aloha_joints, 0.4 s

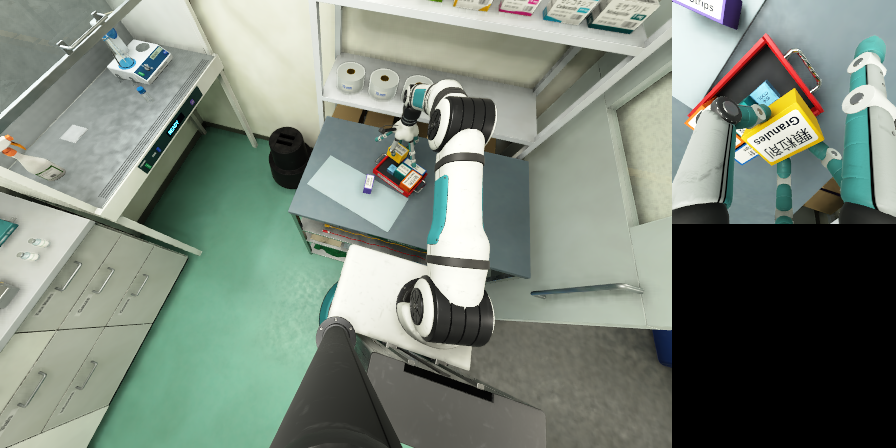R joints -12 66 62 -2 55 42, 722 135 123, -3 -4 -100, 88 -47 -1, 60, tips 0 -37 147, 103 -33 138, 22 31 147, -23 31 146, -105 -34 136. Torso joints 861. Base. Camera -2 205 931, 34 11 -93, 30 -95 0
[-0.211, 1.144, 1.076, -0.037, 0.961, 0.725, 0.38, 0.000, -0.037, 0.147, 0.103, -0.033, 0.138, 0.022, 0.031, 0.147, -0.023, 0.031, 0.146, -0.105, -0.034, 0.136, 0.861, 0.000, 0.000, 0.000]

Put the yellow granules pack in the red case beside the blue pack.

[-0.208, 1.200, 0.993, -0.046, 0.978, 0.676, 0.28, 0.000, -0.033, 0.146, 0.107, -0.035, 0.133, 0.019, 0.028, 0.146, -0.021, 0.029, 0.146, -0.108, -0.035, 0.133, 0.862, 0.000, 0.000, 0.000]
